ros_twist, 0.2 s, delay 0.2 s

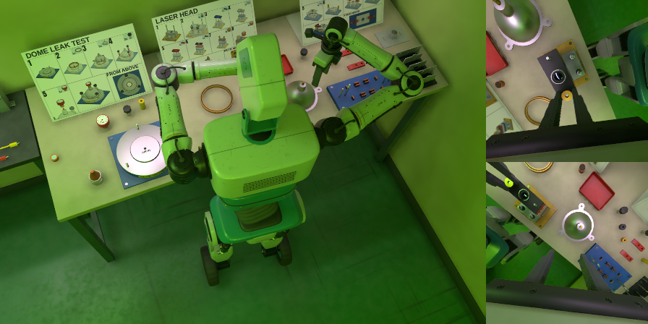R 329 -334 1112, 0 0 -100, 63 -78 0, 62. L 335 -68 1005, 0 1 -100, -98 20 0, 25. Base. Camera -540 285 2506, 39 -16 -91, -28 -96 5

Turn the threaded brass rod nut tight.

right_twist: {linear: {x: 0.000, y: 0.000, z: 0.000}, angular: {x: 0.00, y: 0.00, z: 0.00}}
right_gripper: {position: 0.062}
left_twist: {linear: {x: 0.000, y: -0.001, z: 0.004}, angular: {x: 0.03, y: 0.01, z: -1.03}}
left_gripper: {position: 0.014}
cmd_vel: {linear: {x: 0.000, y: 0.000}, angular: {z: 0.00}}
